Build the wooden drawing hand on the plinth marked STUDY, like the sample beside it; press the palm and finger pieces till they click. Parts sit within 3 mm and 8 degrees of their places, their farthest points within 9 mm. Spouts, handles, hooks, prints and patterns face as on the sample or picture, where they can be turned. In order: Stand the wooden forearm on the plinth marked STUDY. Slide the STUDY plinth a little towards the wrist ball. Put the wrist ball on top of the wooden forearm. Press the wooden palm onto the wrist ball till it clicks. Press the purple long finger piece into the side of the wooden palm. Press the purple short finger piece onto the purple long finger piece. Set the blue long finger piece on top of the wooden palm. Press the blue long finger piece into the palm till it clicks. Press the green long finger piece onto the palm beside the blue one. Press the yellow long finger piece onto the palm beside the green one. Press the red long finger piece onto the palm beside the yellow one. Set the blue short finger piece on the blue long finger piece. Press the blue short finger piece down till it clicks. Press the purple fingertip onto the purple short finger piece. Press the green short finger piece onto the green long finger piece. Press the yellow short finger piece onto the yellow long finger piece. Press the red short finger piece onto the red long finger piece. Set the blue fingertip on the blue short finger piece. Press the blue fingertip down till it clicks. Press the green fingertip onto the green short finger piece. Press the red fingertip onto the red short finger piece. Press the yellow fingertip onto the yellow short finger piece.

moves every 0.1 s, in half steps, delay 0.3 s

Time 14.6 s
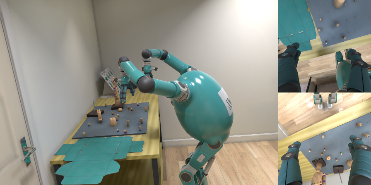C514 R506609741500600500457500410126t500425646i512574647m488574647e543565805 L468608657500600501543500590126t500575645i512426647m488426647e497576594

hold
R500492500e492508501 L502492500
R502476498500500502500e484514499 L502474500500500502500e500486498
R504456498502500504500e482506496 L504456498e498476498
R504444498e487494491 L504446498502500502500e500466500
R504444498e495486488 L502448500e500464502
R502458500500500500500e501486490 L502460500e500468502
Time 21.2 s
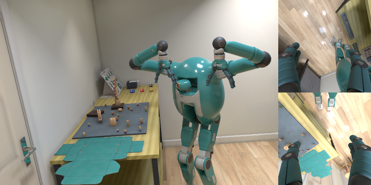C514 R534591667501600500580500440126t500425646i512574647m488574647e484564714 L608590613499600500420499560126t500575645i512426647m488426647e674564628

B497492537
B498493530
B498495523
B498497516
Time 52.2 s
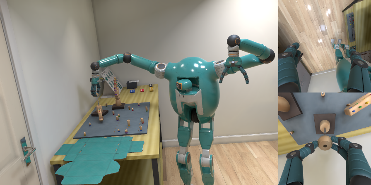C514 R395625762489599504466500406031t500475645i512523646m488524646e466562797 L628590623499600500410500545126t500575645i512426647m488426647e690564650

R512520495
R511524497499500502500
R507524498499500502500
R503520499
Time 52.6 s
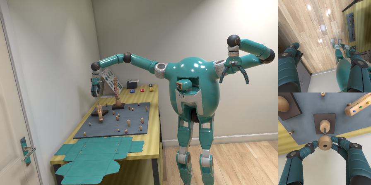C514 R396627761488599504466500406031t500475645i512523646m488524646e467561798 L628590622500600500410500545126t500575645i512426647m488426647e690564650

R500518500
R500514500
R500512500
R500512500
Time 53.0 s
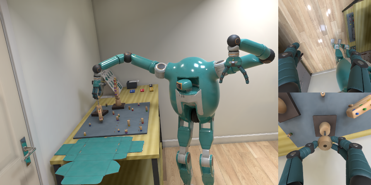C514 R397632761487599504466499406031t500475645i512523646m488524646e467561798 L628590622499600500410500545126t500575645i512426647m488426647e690564650

R500510500
R500504500499500502500
hold
R499500502
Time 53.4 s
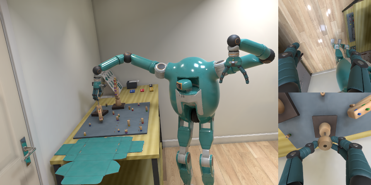C514 R397634761487599504466499406031t500475645i512523646m488524646e467561798 L628590622499600500410500545126t500575645i512426647m488426647e690564650

hold
hold
hold
R500512500
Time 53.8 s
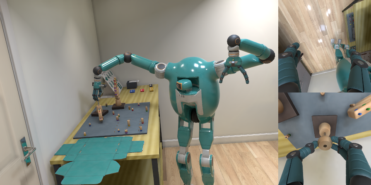C514 R397634761486599504466499406031t500475645i512523646m488524646e467561798 L628590622499600500410500545126t500575645i512426647m488426647e690564650

R500526500
R500538500
R500540500
R500534500
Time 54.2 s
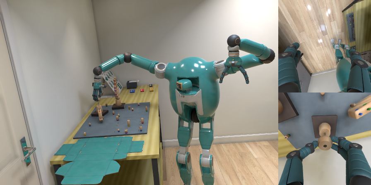C514 R397637761486599504466499406031t500475645i512523646m488524646e467561798 L628590622499600500410500545126t500575645i512426647m488426647e690564650

R499528502
R500520500
R500514500
hold
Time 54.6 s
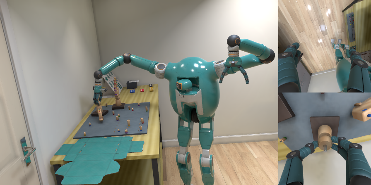C514 R397644761486599504466499406031t500475645i512523646m488524646e466563797 L628590622499600500410500545126t500575645i512426647m488426647e690564650

hold
Rt500505499i500496500
R500500500t500502500i500499500m500498500
Rt500499500i500501500m500501500
Rt500498500i500502500m500502500
Rt500497500i500503500m500504500
Rt500496500i500504500m500504500
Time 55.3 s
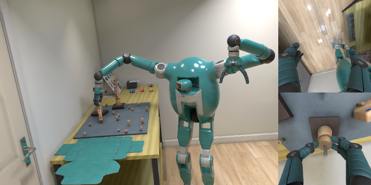C514 R397646761486599504466499406033t500474645i512524646m488525647e465563796 L628590622500600500410500545126t500575645i512426647m488426647e690564650

Rt500497500m500504500
Ri500503500
R500498500t500496500i500504500m500504500
R501484498501506498500t500495500i500505500m500504500
R500470494501512498500
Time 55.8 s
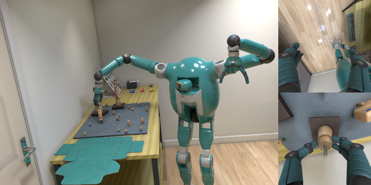C514 R397646761486599504466499406041t500470645i512528646m488529647e465563796 L628590622499600500410500545126t500575645i512426647m488426647e690564650

R501468484499522497500
R504476474497530497500t500504500i500496500m500496500
R504488470497536495500
R504496470497538495500
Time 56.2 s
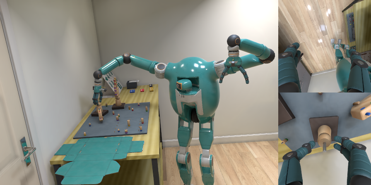C514 R397641760488599505457499410050t500466645i512533646m488533647e465563796 L628590623499600500410500545126t500575645i512426647m488426647e690564650

R505498470497536497500
R505498472497536497500t500505499i500496499m500495499
R505500472497538497500t500501500i500499500m500499500
R505502472497538497500t500504500i500497500m500496500
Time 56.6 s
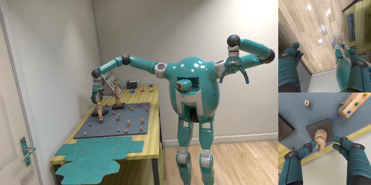C514 R398639753493600506435500424042t500470645i512529646m488529647e463565792 L628590622500600500410500545126t500575645i512426647m488426647e690564650

R504502474497538497500t500499501i500501501m500502501
R505504472494536498500
R505504472494536498500m500502500
R505504470494536498500i500501500
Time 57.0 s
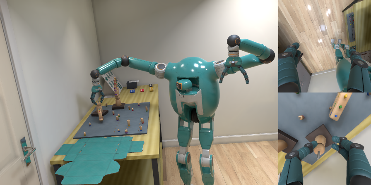C514 R400639747497600505416500445036t500473645i512527646m488526647e460568789 L628590622500600500410500545126t500575645i512426647m488426647e690564650

R505506466494536498500t500499500
R507508460496532499500
R510512442498522499500
R513516428498510499500e487512462 Le500500500
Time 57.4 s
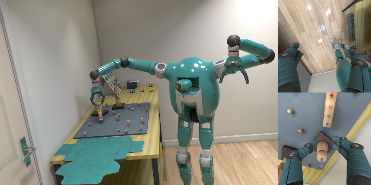C514 R401640741500600501405500470039t500471646i512528647m488528647e459569786 L628590622499600500410500545126t500575645i512426647m488426647e690564650

R513516435
R508510450
R506508477
R501502492
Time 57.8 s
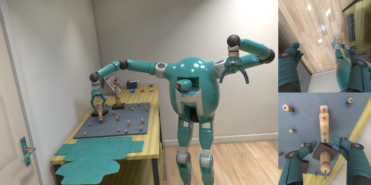C514 R403643727501600500402501480040t500471646i512528647m488528647e456572779 L628590622499600500410500545126t500575645i512426647m488426647e690564650

hold
hold
R503514499
R503528497500498500500
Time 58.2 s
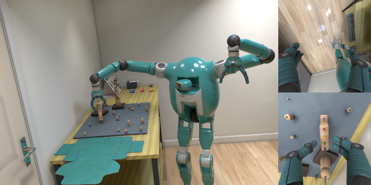C514 R404644724501600500402501480040t500471646i512528647m488528647e456573777 L628590623499600500410500545126t500575645i512426647m488426647e690564650

R503534499
R500532500500498500500
R500526500
R500518500
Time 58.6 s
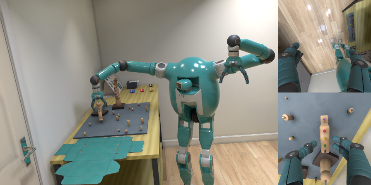C514 R404648724501600500402501479040t500471646i512528647m488528647e455574776 L628590622499600500410500545126t500575645i512426647m488426647e690564650

R500510500
hold
hold
Rt500504500i500495500m500496500
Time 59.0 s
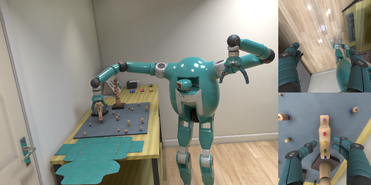C514 R404653723501600500402501478040t500471646i512528647m488528647e455576776 L628590622499600500410500545126t500575645i512426647m488426647e690564650

Rt500509500i500492500m500492500
Rt500506499i500495499m500495499
Rt500502500i500497500m500497500
Rt500505500i500495500m500495500
Rt500504500m500496500
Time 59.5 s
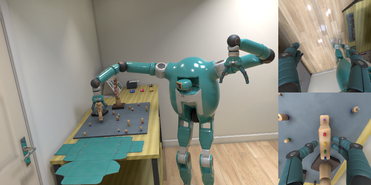C514 R404653723501600500402501478030t500476646i512523647m488523647e455576776 L628590622499600500410500545126t500575645i512426647m488426647e690564650

Rt500504500m500496500
Rt500507497i500494498m500495498
Rt500515494i500489496m500489496
Rt500520491i500484494m500485494
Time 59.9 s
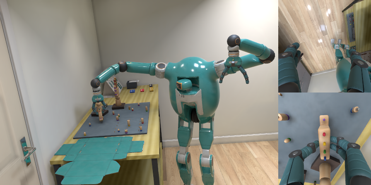C514 R404653724501600500402501478023t500480646i512520647m488520647e455576776 L628590622499600500410500545126t500575645i512426647m488426647e690564650

hold
Rt500520492i500483494m500484495
hold
hold
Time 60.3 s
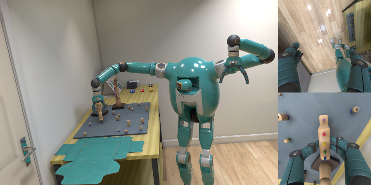C514 R404653724501600500402501478020t500481645i512519646m488518646e455576776 L628590622500600500410500545126t500575645i512426647m488426647e690564650

R500472500m500484494
R500446500500498500500
R500438500500490500500
R499446504500480500500t500518492i500485494m500485494
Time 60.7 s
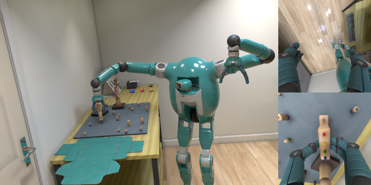C514 R404652724501600500402501478020t500482645i512518646m488518646e455575776 L628590622500600500410500545126t500575645i512426647m488426647e690564650

R497454510500470500500
R496462513500464500500
R495468515500460500500
R493470516502460501500
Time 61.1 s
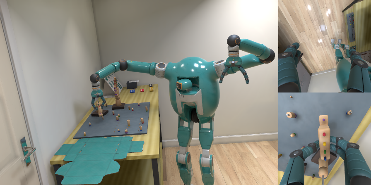C514 R404640724500600500405500468020t500481645i512519646m488518646e456572778 L628590622499600500410500545126t500575645i512426647m488426647e690564650

R492474518503460499500
R494478517501460498500
R494480517501462498500
R494480519500462500500
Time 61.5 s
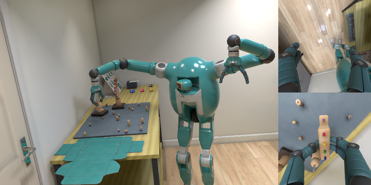C514 R403633728500600500418500442020t500481645i512518646m488518646e457571780 L628590623499600500410500545126t500575645i512426647m488426647e690564650

R494480519500460500500
R494482519500460500500
R492484518500460500500
R492484518501460498500
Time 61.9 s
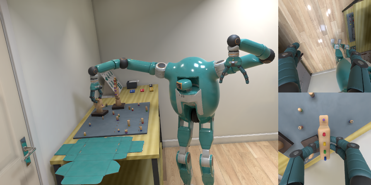C514 R401629732500600500439500421020t500481645i512518646m488518646e458569782 L628590622500600500410500545126t500575645i512426647m488426647e690564650

R494484519503462499500
R494486519502462501500
R494486519500460500500
R494486519500460500500
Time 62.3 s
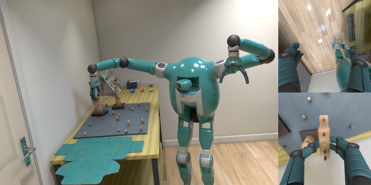C514 R400625736500600500465500406020t500481645i512518646m488518646e458569783 L628590622499600500410500545126t500575645i512426647m488426647e690564650

R494486519500460500500
R494486519501460498500
R494488519501460498500
R492488518500462500500
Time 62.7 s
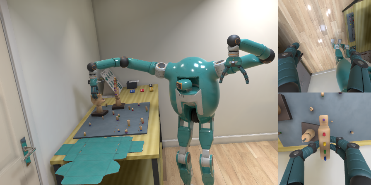C514 R398623740499600500493500400020t500481645i512518646m488518646e459568785 L628590622499600500410500545126t500575645i512426647m488426647e690564650

R491488520500462500500
R493488521503460499500
R493488521503460499500
R493488521500460500500
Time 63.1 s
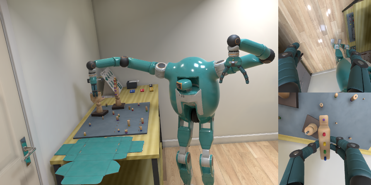C514 R397620744500600500523500403020t500481645i512518646m488518646e459567786 L628590622500600500410500545126t500575645i512426647m488426647e690564650

R493488523500462500500
R492488525500462500500
R490488524501460498500
R490490524501460498500
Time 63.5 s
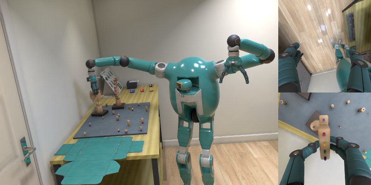C514 R395618748500600500550500413020t500481645i512518646m488518646e460567786 L628590622500600500410500545126t500575645i512426647m488426647e690564650

R489490526500460500500
R491490529500460500500
R489490532500462500500
R489494534503462499500
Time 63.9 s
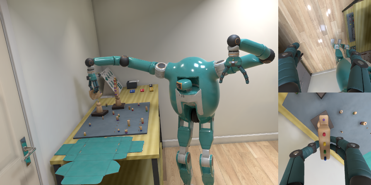C514 R393615754500600500573500432020t500481645i512518646m488518646e460567787 L628590622500600500410500545126t500575645i512426647m488426647e690564650

R489502532503464499500
R489510526500468500500
R493508516500482500500
R498502508
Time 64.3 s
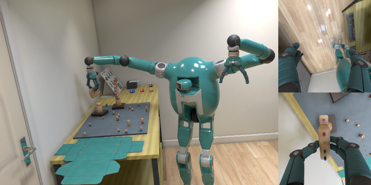C514 R390614761500600500590500456020t500481645i512518646m488518646e460567787 L628590623499600500410500545126t500575645i512426647m488426647e690564650

hold
hold
R513502494
R525504489
